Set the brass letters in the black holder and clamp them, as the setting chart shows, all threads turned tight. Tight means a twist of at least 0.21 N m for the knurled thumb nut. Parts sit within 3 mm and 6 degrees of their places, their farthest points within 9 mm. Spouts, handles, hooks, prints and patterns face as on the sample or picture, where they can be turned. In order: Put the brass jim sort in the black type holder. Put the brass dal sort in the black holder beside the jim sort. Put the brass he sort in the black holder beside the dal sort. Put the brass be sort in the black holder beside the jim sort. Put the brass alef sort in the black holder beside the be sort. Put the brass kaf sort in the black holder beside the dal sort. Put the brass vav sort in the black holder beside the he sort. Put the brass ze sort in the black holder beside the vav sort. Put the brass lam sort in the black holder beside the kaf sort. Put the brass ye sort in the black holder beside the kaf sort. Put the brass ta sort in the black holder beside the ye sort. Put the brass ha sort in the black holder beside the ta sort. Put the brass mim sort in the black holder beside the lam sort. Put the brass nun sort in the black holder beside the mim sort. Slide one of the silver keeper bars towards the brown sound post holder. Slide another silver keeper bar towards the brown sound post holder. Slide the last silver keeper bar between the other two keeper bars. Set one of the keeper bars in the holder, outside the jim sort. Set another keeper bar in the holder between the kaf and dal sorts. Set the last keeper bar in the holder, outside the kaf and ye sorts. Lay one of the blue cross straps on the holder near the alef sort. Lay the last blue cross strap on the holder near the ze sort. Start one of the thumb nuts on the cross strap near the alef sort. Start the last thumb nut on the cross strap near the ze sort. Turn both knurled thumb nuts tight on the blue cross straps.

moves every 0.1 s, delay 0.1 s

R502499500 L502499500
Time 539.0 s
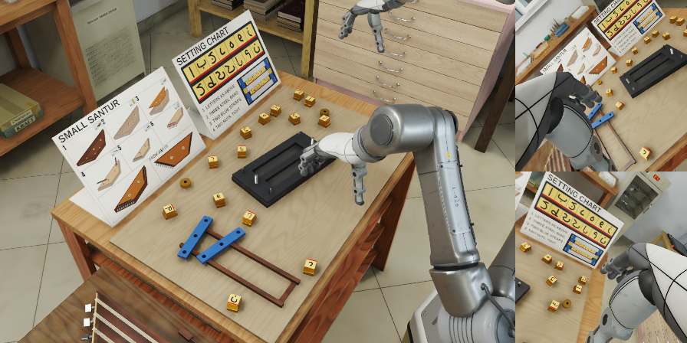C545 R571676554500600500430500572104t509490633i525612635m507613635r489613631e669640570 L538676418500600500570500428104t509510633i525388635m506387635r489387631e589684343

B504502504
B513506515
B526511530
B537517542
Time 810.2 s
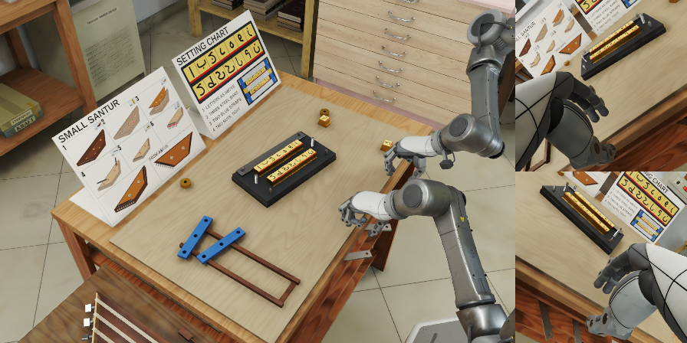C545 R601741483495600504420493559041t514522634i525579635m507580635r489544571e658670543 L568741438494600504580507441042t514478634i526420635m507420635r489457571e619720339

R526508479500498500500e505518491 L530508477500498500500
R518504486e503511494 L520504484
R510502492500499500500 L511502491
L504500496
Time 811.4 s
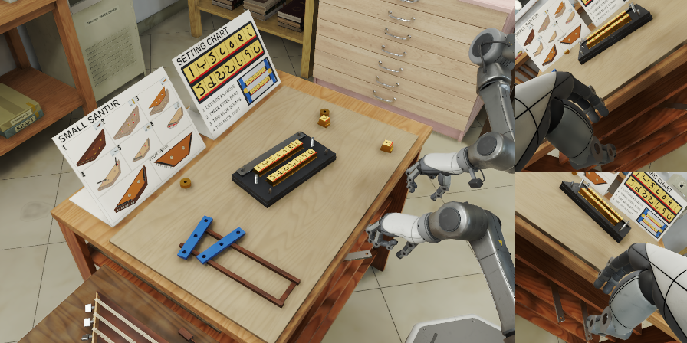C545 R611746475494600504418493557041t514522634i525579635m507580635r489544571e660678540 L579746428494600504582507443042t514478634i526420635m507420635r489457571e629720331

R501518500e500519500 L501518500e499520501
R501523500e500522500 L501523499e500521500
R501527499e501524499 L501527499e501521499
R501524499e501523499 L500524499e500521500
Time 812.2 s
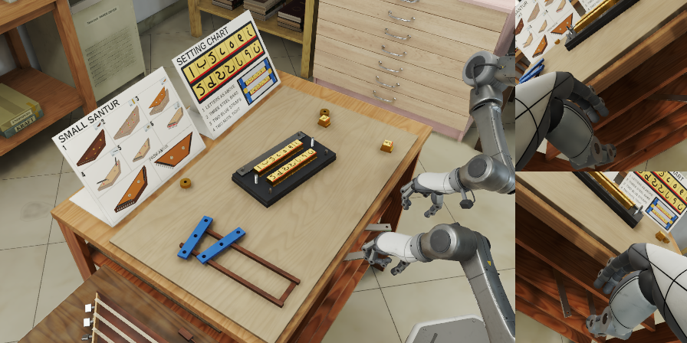C545 R611764475494600504418493557041t514522634i525579635m507580635r489544571e660696540 L579764429494600504582507443042t514478634i526420635m507420635r489457571e629737331

R501521499e500521500 L501521499e499521501
R501519499e500520500 L500519499e498521501
R500518500e500520500 L500518500e499521501
R500519500e500520500 L501519500e499521501
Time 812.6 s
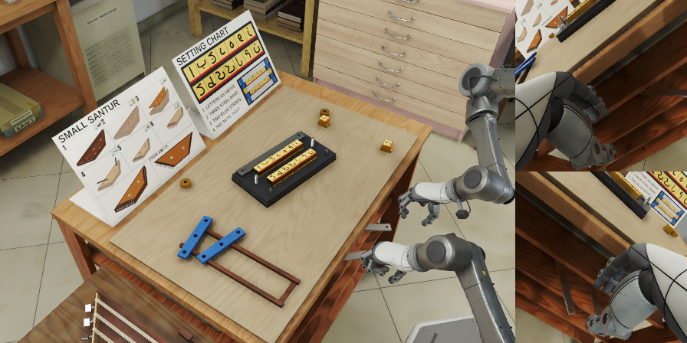C545 R611773475494600504418493557041t514522634i525579635m507580635r489544571e660705540 L579773428494600504582507443042t514478634i526420635m507420635r489457571e629747331

R501520500e499520500 L501519500e499521501
R501520499e499520500 L500520499e499521501
R501520499e500521500 L500521499e500521501
R501520499e500521500 L501521499e500521501
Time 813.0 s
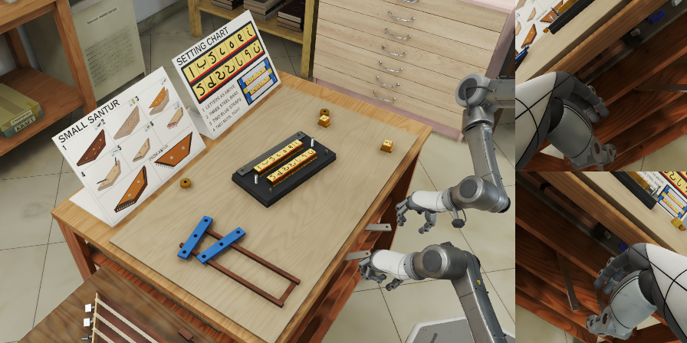C545 R611782475494600504418493557041t514522634i525579635m507580635r489544571e660714540 L579782429494600504582507443042t514478634i526420635m507420635r489457571e629756331

R500520500e500521500 L501520500e499521501
R500517500e499519501 L501517500e498521501
R501513500e498516501 L500512499e497521502
R501507499e498510501 L500507499e498513502
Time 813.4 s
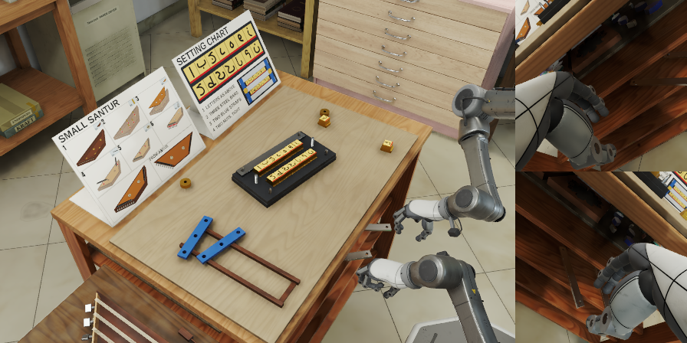C545 R611790475494600504418493557041t514522634i525579635m507580635r489544571e660723540 L579790429494600504582508443042t514478634i526420635m507420635r489457571e629765331

hold
L501500500
hold
hold
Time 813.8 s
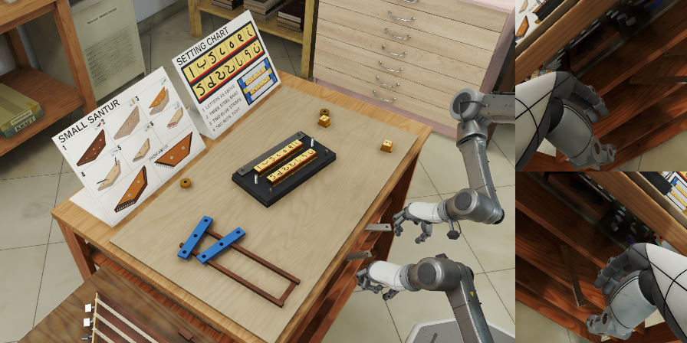C545 R611791475494600504418493557041t514522634i525579635m507580635r489544571e660723540 L579791429494600504582508443042t514478634i526420635m507420635r489457571e628766331

R500503501500502500500t500502500i500499500m500499500 L501502500500501500500t500502500i500498500m500498500
R499507502500504500500t500503499 L501506502t500503500i500497500m500497500
R498516505500507500500t501509498i500496499m500496499r500500499 L500513504501502500500
R497525508500510499500t500501500i500501500m500501500r500500501 L500520507502503501500
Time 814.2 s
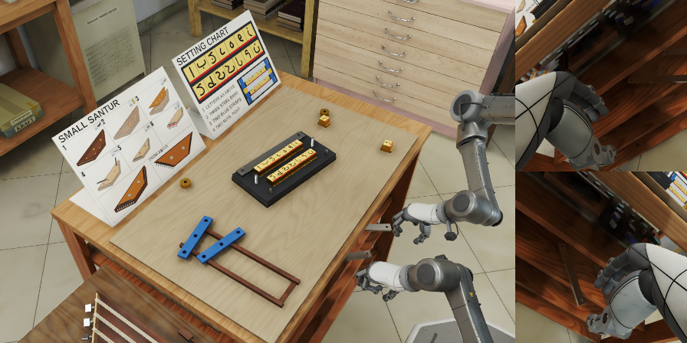C545 R611795476495600504422493562036t515526634i525578635m507578635r489544571e661726539 L579794430494600505581508442047t513481634i526418635m507417635r489457571e628766331

R496532510499514499500t500505500i500498500m500498500r500500499e505517490 L500527510502504501500
R496536511499516499500t499496501i500501501m500500501r500500501e505519487 L500532512503505501500
R495538512500517500500e506521485 L499534513503506501500
R494539513500518500500e506521483 L499535513503506501500
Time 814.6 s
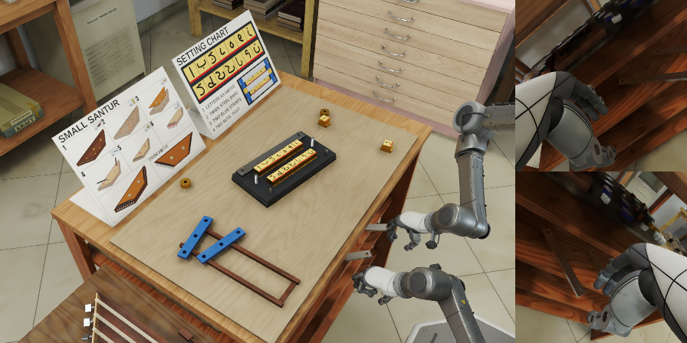C545 R608813482498600504440495580037t514525634i525578636m507578635r489543572e663734533 L578810436493599509576511435048t513481634i526417635m507417635r489457571e627766331

R492540514499518500500e504520483 L498536514504506501500
R490540515499518499500e502519482 L496536516504506501500
R487540519499518499500e499517481 L492537519504507501500
R482538521498518500500e495515481 L489536521504507501500
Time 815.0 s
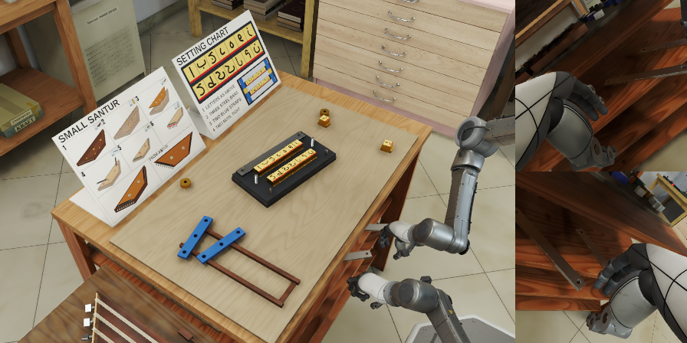C545 R604828488500600503461498592037t514524634i525578636m507578635r489544572e664743525 L577824442493599514570515430048t513481634i526417635m507417635r489457571e624767335

R479533521498516500500e491512482 L486533521504506501500
R479525520499513500500e489508484 L484528519504505501500
R482515516500509501500e489504488 L486519516503504501500
R486508511500505501500 L488510512502503501500
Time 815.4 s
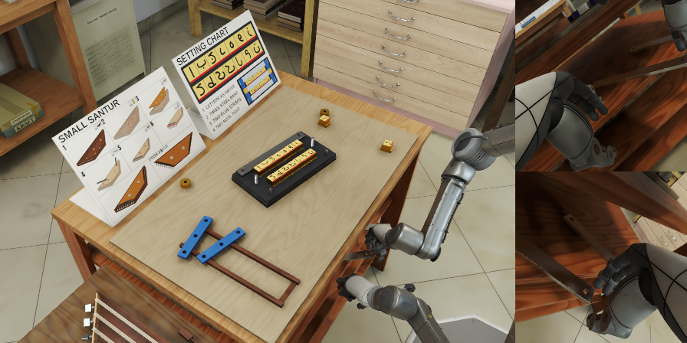C545 R595840497501600500481500598037t514524634i525578636m507578635r489544572e660746518 L570836451493598519564519425048t513481634i526417635m507417635r489457571e618769343

R491503507 L492504507502501501500
R495500504500501500500 L496501503501500501500
hold
L500499500
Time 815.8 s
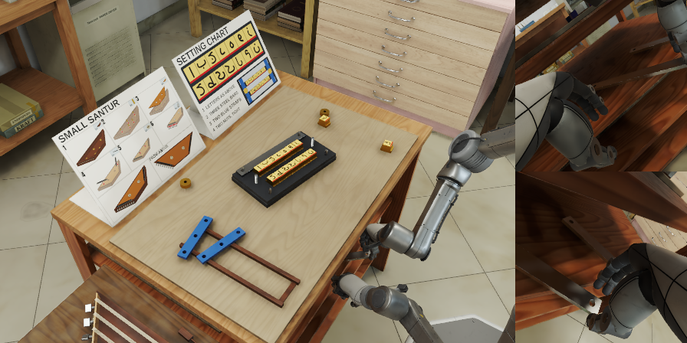C545 R592841499501600500483500599037t514524634i525578636m507578635r489544572e658746517 L568837453492598520563521425048t513481634i526417635m507417635r489457571e617769346

R500499500
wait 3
R500501500
R500504500500500501500
R500506499
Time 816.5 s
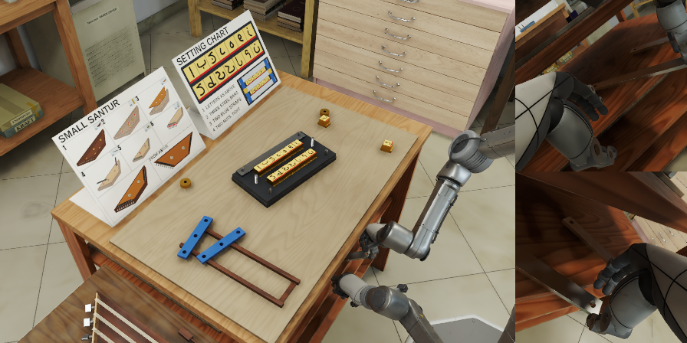C545 R592842499500600500483500599037t514524634i525578636m507578635r489544572e658747517 L568837453492598520563521425048t513481634i526417635m507417635r489457571e617769346

R500507499t500501500i500498500m500498500
R500507499t500505499i500497499m500497499r500500499
R500507500t500502500i500498500m500498500
R500505500t500503500i500498500m500498500
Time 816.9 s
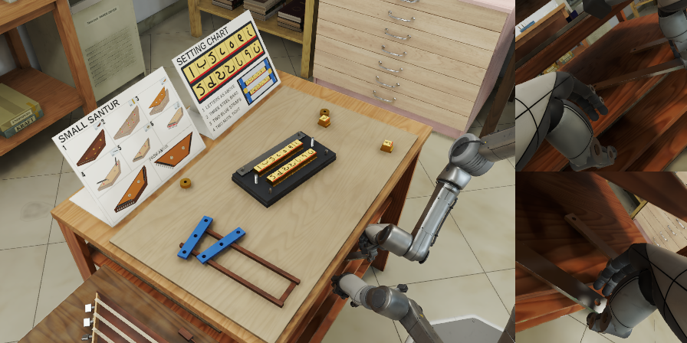C545 R592846499500600500483500599032t515527634i525575635m507575635r489544571e658748515 L568837453492598520563521425048t513481634i526417635m507417635r489457571e617769346

R501502500t501513497i499493499m500494498r500500498
Rt499500500i500499500m500499500r500500501
Rt500508498i500495499m500495499r500500499
Rt502521493i499489497m499489496r500501497
Rt504536485i498481494m499482493r500500497
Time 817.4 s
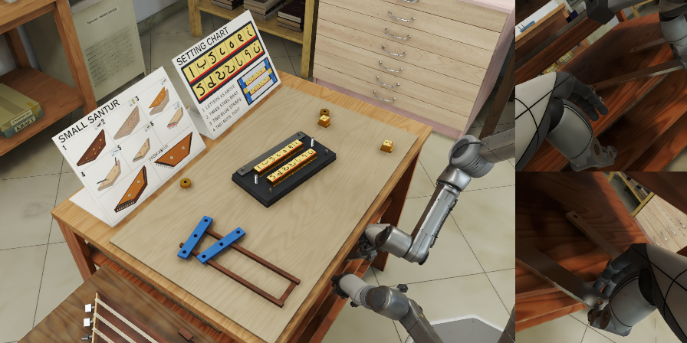C545 R592846499500600500483500599024t516532633i525572635m507572635r489544569e658749514 L568837453492598520563521425048t513481634i526417635m507417635r489457571e617769346

Rt504536484i498482494m499482492r500500497
Rt504537483i498481493m499481492r500500497
Rt504537483i497481493
Rt504536483r500501497
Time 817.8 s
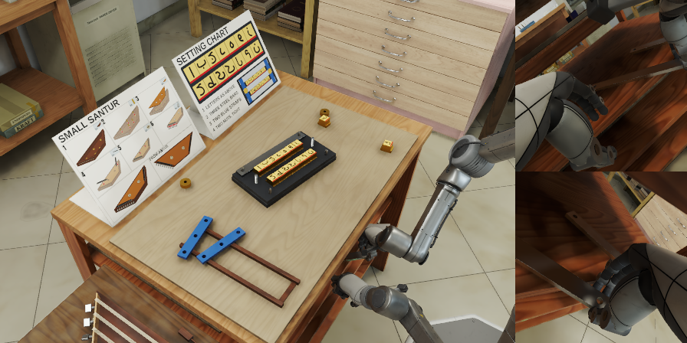C545 R592846499500600500483500599022t516533633i526571635m507571634r489544565e658749514 L568837453492598520563521425048t513481634i526417635m507417635r489457571e617769346

Rt504536483r500501497
Rt504536483
Rt504536484r500501497
Rt504536484
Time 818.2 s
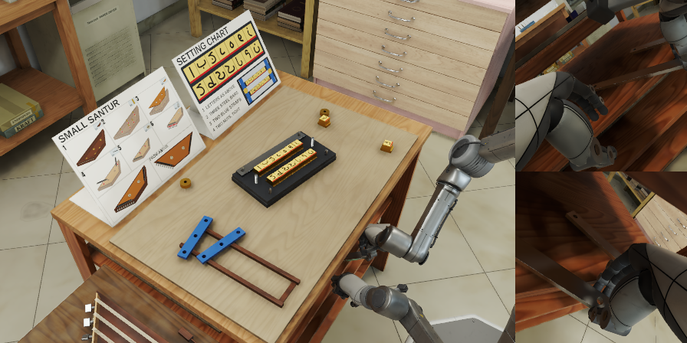C545 R592846499500600500483500599022t516533633i524571635m506571634r489545562e658749514 L568837453492598520563521425048t513481634i526417635m507417635r489457571e617769346

Rt504536483r500501498
Rt504536483
Rt503536483
Rt503536483
Rt503536484
Rt503536484
R501498501t503536484
R501498501500499499500t503536484
R502496501501498499500t503536484
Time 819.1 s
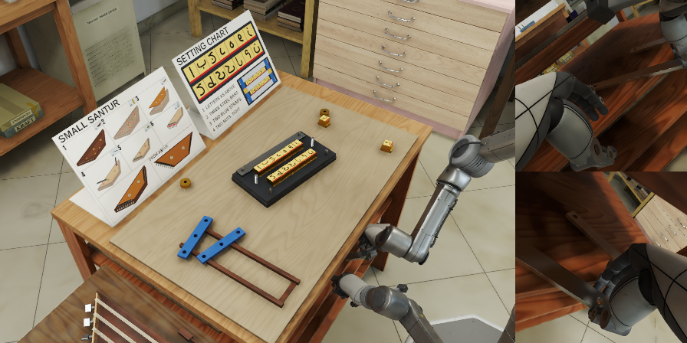C545 R592846499500600500483500598022t516533633i524571635m506571634r489546560e658748515 L568837453492598520563521425048t513481634i526417635m507417635r489457571e617769346

R504494501501498498500t503536484
R505493502502497498500t503536484
R506492502503496498500t503536484
R507491502503496497500t503536484e498493508
